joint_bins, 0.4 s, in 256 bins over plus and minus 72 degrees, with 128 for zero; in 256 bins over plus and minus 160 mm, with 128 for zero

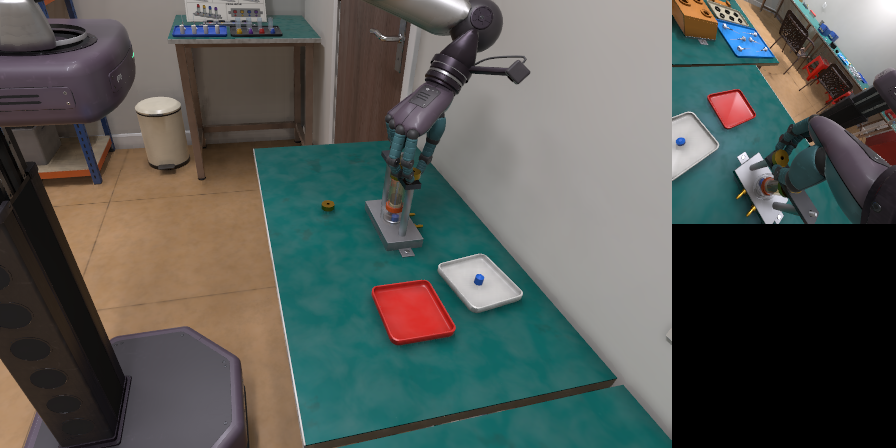R joints -19 85 -65 54 -139 -94 -54, 587 -116 153, 1 2 -100, -90 -44 -2, 19, tips 15 29 124, 24 63 125, 7 64 124, -10 43 56, -22 41 51. Torso joints 821. Base. Camera 306 -677 485, 21 78 -59, 97 -23 5

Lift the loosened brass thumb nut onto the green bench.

117 123 127 146 123 152 99 13 128 128 128 128 128 128 128 128 128 128 128 128 128 128 128 128 128 128 128
